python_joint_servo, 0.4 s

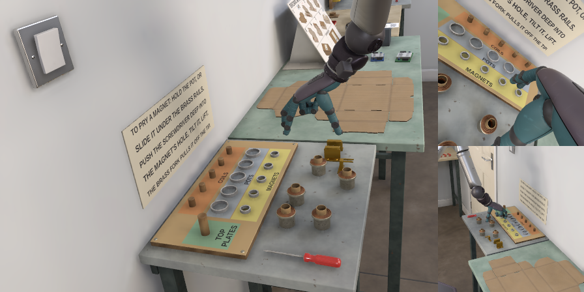R joints -2 48 -28 115 -60 -35 49, 516 -108 112, 0 0 -100, 100 9 0, 96, tips 15 -12 123, 24 105 124, 6 106 125, -10 40 66, -21 39 60. Torso joints 788. Base. Camera 242 772 554, 46 -77 -44, -88 -44 -15
arm.servo_j([-0.036, 0.830, -0.482, 2.013, -1.040, -0.605, 0.862])
arm.gripper.move(0.096)
arm.move_thumb(0.015, -0.012, 0.123)
arm.move_index(0.024, 0.105, 0.124)
arm.move_middle(0.006, 0.106, 0.125)
arm.move_ring(-0.010, 0.040, 0.066)
arm.move_little(-0.021, 0.039, 0.060)
torso.move(0.788)
base.move(0.000, 0.000, 0.000)

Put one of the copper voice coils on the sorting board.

arm.servo_j([-0.025, 0.856, -0.484, 2.010, -1.019, -0.627, 0.836])
arm.gripper.move(0.088)
arm.move_thumb(0.015, 0.000, 0.124)
arm.move_index(0.024, 0.090, 0.125)
arm.move_middle(0.006, 0.094, 0.125)
